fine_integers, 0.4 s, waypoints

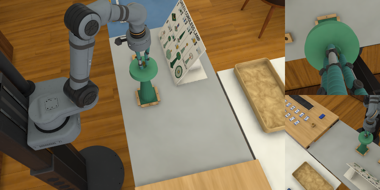R 480 199 302, 0 1 -100, 54 -84 0, 24. Camera 420 -563 1244, 2 53 -85, 98 -19 -10
48003,19852,30171,-30108,-8761,-96,2357

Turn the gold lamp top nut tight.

48009,19849,30245,-31056,4845,-21,1397
